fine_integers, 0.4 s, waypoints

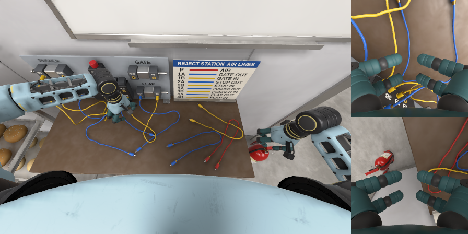R 289 -386 131, 0 0 -100, 29 96 0, 20, tips 19 -18 109, 19 18 109, -19 18 109, -19 -18 109. L 413 247 127, -3 2 -100, -78 62 4, 20, tips 18 18 109, 19 -18 109, -19 -18 109, -19 18 109. Base. Head 1 62. Camera 118 1 676, 47 1 -88, 2 -100 0
28903,-38632,13075,-4618,-31066,-27,1959,1857,-1786,10910,1857,1792,10892,-1857,1792,10892,-1857,-1781,10902,41329,24665,12666,13617,-28163,-517,1989,1843,1822,10913,1857,-1787,10890,-1857,-1812,10895,-1857,1823,10898,0,0,0,221,10790

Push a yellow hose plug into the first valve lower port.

28800,-38620,13092,-4618,-31071,-36,2039,1857,-1844,10858,1857,1818,10906,-1857,1818,10906,-1857,-1826,10910,39241,21335,6995,17461,-26044,-8,1982,1843,1821,10918,1857,-1813,10904,-1857,-1866,10950,-1857,1823,10884,21,4,-6,215,10784
